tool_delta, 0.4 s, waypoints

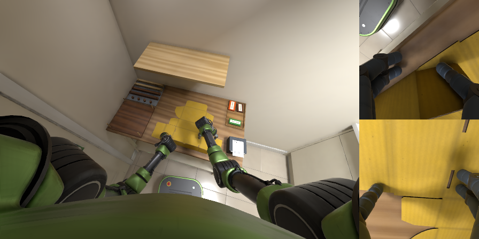R 217 964 373, -1 100 1, -99 -1 12, 106, tips 0 -62 145, 12 61 146, -12 61 146. L -91 958 328, 3 99 10, -48 -8 87, 49, tips 0 34 146, 12 -32 146, -12 -33 147. Base. Head 8 61. Camera 982, 0 87 49, 100 0 0

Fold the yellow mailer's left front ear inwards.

R503499510500500499498t500501501i500499501m500499500 L477501503508505538501t500500500i500499500m500500500 B500500500
